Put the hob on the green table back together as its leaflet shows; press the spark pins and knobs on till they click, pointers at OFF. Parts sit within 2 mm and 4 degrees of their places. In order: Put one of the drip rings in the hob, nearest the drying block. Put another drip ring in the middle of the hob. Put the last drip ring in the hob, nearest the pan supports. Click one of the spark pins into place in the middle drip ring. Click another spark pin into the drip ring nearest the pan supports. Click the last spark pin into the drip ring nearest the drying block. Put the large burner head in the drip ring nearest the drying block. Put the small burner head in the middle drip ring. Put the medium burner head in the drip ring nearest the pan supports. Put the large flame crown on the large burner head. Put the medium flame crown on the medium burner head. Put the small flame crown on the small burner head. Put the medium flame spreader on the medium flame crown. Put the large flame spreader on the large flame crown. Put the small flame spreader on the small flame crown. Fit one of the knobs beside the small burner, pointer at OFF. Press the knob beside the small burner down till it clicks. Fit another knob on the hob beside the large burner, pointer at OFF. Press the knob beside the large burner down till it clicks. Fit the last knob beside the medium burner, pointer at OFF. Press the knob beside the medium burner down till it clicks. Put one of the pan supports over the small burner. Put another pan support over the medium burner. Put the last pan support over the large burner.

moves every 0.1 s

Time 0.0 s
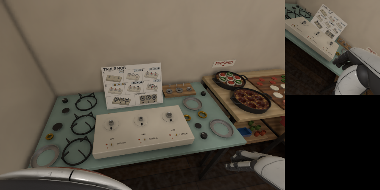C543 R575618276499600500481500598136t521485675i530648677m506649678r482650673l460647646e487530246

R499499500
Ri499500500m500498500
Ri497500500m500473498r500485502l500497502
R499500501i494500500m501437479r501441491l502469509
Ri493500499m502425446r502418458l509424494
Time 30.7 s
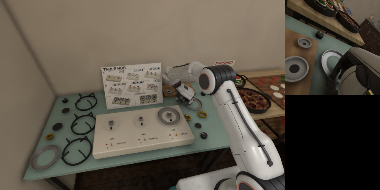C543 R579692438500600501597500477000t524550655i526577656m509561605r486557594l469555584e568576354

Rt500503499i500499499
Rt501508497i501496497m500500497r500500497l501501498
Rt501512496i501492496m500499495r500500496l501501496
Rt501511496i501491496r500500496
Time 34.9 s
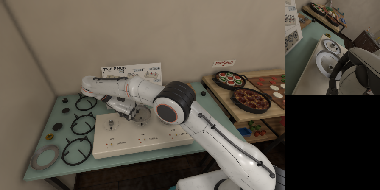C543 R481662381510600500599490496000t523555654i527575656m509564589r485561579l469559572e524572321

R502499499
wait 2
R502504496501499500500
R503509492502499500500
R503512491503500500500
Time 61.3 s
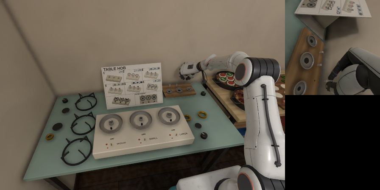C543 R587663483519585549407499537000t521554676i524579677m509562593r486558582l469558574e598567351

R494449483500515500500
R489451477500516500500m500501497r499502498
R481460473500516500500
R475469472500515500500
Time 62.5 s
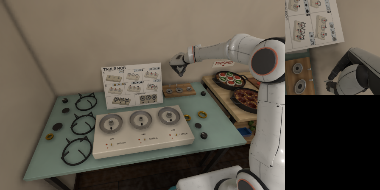C543 R565638461539585535435498576000t521554676i524579677m509563589r485560580l469559573e582539323

R483497490500507500500
R484497490500507500500
R484497490500507500500
R479497486500509500500
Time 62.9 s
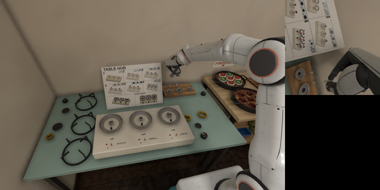C543 R558637457542585531444497583000t521554676i524579677m509563589r485560580l469559573e578538320

R472497483500512500500
R467497480501514500500
R463497477501517500500t503511497m500501500r500502499l500501499
R459497472501519500500
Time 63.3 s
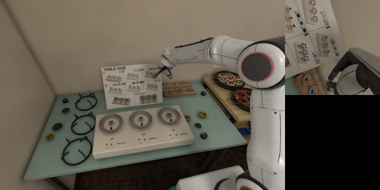C543 R543636447547585522464496593000t522554676i524579677m509564589r486561579l469560572e571538318

R457498469501519500500
R459499468501519499500
R461500466500520499500
R462501464499520500500
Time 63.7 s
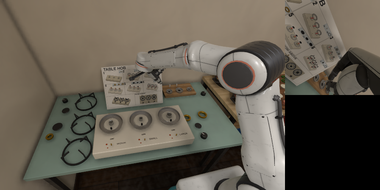C543 R526636432552585509493494600000t522554676i524579678m509564589r486561579l468560572e560541317

R464502461499520500500
R467502459499520499500
R469503457499520499500
R470504455499520499500
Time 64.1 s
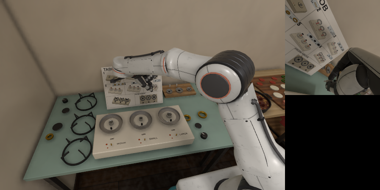C543 R511636414552585495522493597000t522554676i524579678m509564589r486561579l468560572e548547317

R474506452499520500500
R477508450499519500500
R481510449498518499500
R484513449498518499500
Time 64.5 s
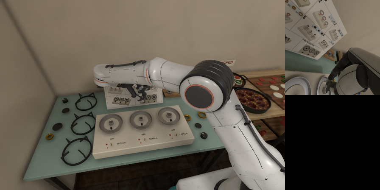C543 R501640393549585482547491588000t522554676i524579678m509564589r486561579l468560572e539552315

R489520452498517499500
R494526456498516500500
R498530467498514500500
R501531479498511500500
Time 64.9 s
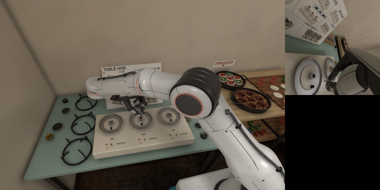C543 R498651376544585472565491575000t522554676i524579678m509564589r486561579l468560572e533556314

R502528489498508500500
R502521495498505500500
R501510499499503500500
R501503499
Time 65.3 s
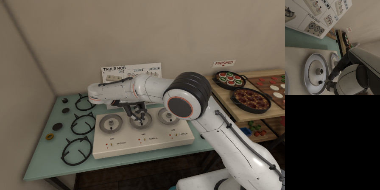C543 R498659374543585468570491571000t522554676i524579678m509564589r486561579l468560572e530561316

hold
hold
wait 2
R502499499
hold
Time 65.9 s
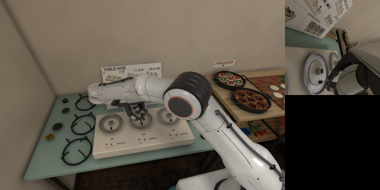C543 R498659374542585468570492571000t522554676i524579678m509564589r486561579l468560572e530561316

R502499499
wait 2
R501500500499500501500
R501501500498501501500
R502501500497501501500
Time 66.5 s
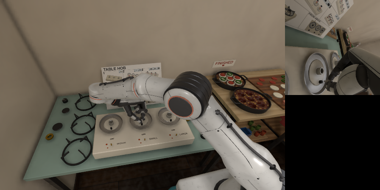C543 R499659374542585467570493571000t522554676i524579678m509564589r486561579l468560572e530561317

R502502500497501502500
R502503499
R501503499
R501504499
